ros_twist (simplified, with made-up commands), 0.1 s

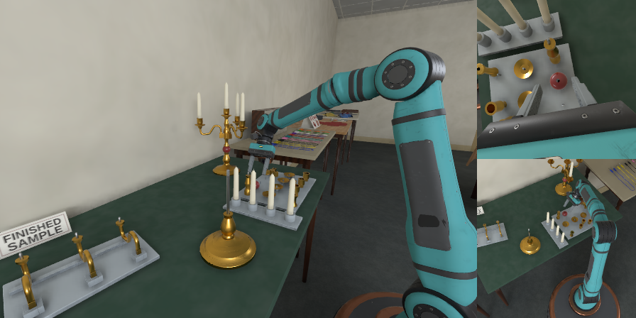R 719 63 90, -22 46 -86, 90 43 0, 58. Base. Camera 35 679 411, 77 -58 -28, -60 -80 1

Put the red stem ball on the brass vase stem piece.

twist: {linear: {x: 0.000, y: -0.004, z: 0.002}, angular: {x: -0.02, y: 0.01, z: -0.05}}
gripper: {position: 0.058}
cmd_vel: {linear: {x: 0.000, y: 0.000}, angular: {z: 0.00}}
